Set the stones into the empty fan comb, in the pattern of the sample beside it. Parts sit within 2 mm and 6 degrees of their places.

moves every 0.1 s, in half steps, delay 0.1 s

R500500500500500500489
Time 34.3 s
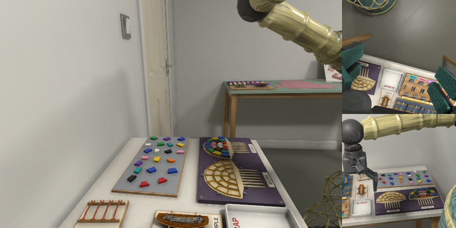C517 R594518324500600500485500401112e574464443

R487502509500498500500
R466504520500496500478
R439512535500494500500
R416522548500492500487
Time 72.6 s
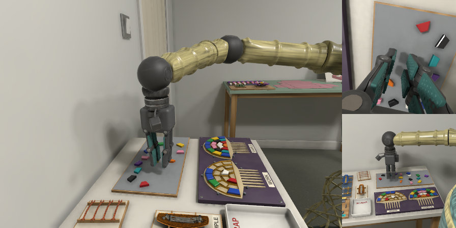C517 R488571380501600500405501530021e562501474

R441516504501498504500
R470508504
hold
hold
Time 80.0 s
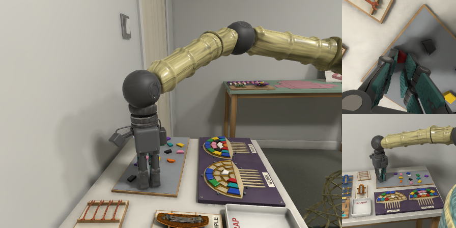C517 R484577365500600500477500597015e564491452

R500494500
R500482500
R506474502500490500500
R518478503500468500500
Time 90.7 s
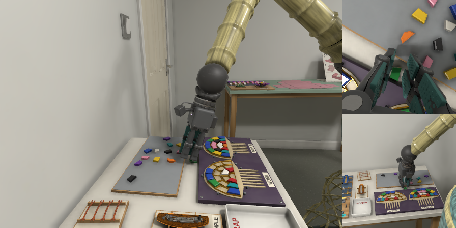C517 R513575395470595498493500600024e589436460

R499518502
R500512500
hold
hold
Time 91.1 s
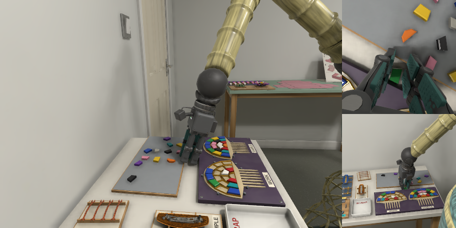C517 R513578395470595498493500600024e588438459

R500500500500500500490
hold
hold
hold
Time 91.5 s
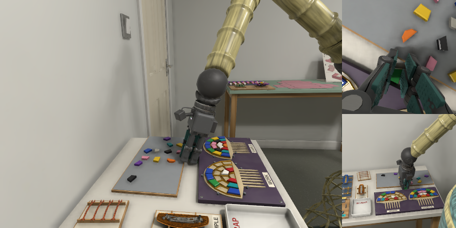C517 R513578395470595498493500600017e588438459

hold
R500492500
R502482501
R502472501
R498470499
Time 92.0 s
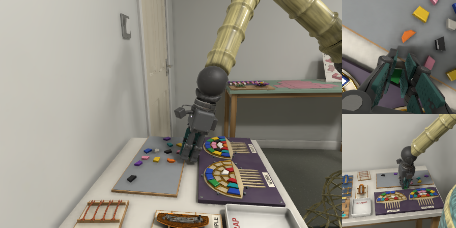C517 R513576395470595498493500600017e589437459

R481478493500504500500
R463486484500512500500
R441494473501520498500
R426496467500524500500e473538455
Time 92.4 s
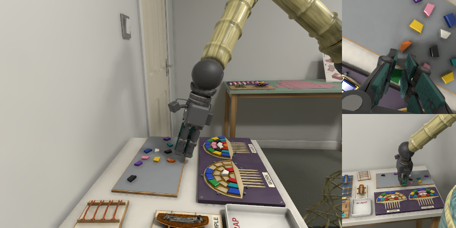C517 R507571392470595500499500600017e588437460

R416498465499526502500e471544446
R418502465499528502500e472552445
R418506465499528502500e467564447
R420512468499526502500e461576467
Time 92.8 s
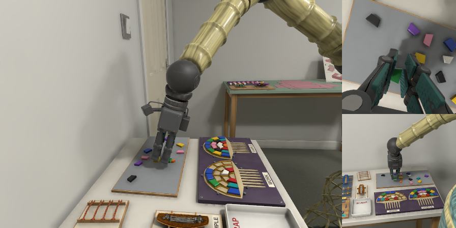C517 R490571385471596505519500598017e582448451

R435512474499520502500e465568476
R457512482501514502500e480546476
R480504490501508502500e492522483
Re498506493
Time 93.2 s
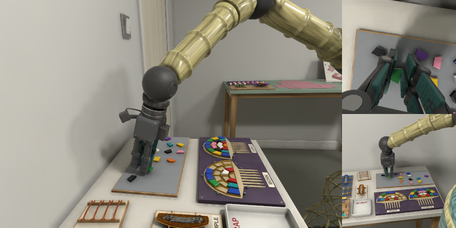C517 R478574379472596510532500595017e575462444

R500500500
hold
hold
R501506498
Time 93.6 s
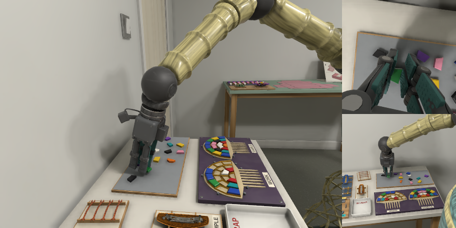C517 R477574379472595510533500594017e575462444

R501510498
R500510500
R500506500
R502504501
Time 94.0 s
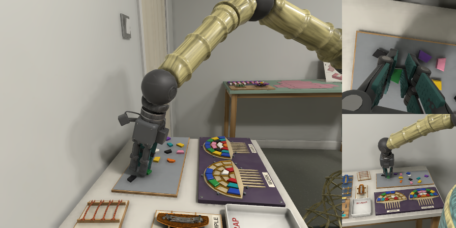C517 R477576379472595510533500594017e574463443

R502502501500500500510
R500500500500500500509
hold
hold
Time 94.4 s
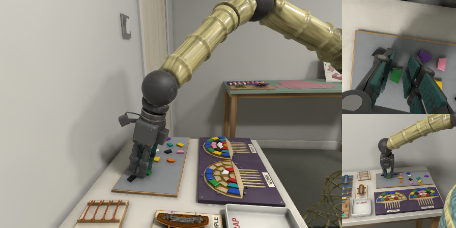C517 R478576379472595510533500594026e574464443

hold
Re492512521
Re483526541
R499502502e480534549
Re480538549
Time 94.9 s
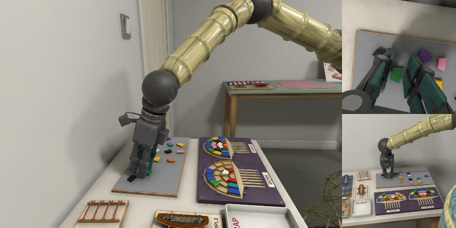C517 R478576379472595510533500595026e572466447

Re480542549
R500500500e482544545
Re483548545
R502502501e482554543
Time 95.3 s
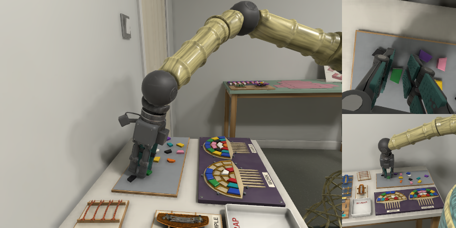C517 R477576379471595510533500595026e568475457

Re483556539
R500502500e486556536
Re488556530
Re490560530
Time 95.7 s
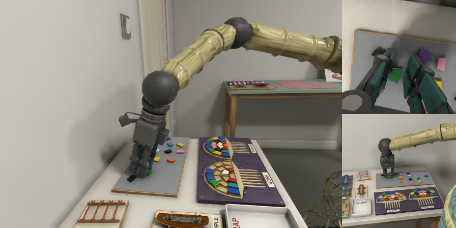C517 R478576379471595510533500595026e564487466

Re489568526
Re492564523
Re493560517
R502494499e497538512
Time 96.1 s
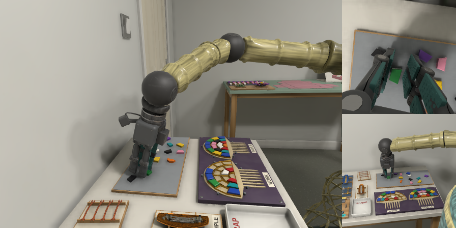C517 R477576379471595509533500595026e562500471

R502484499
R502480499505500512500
R507486498510500525500
R509488496516500542500
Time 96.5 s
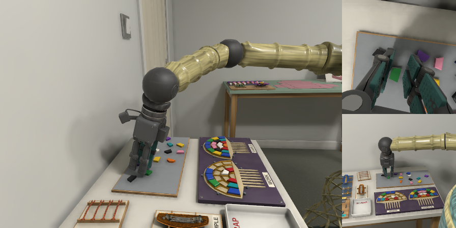C517 R478573379468594511533500594026e562503473

R512486495520500555500
R516488494522500562500
R517494492522500562500e503468466
R517500492522500562500e501484452
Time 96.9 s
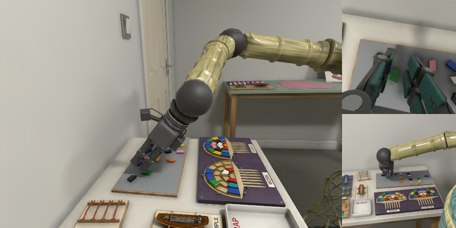C517 R480571378436574522533500595026e563493472

R516502494522500562500
R514504494519500551500
R510504494513502535500
R504502499507502519500
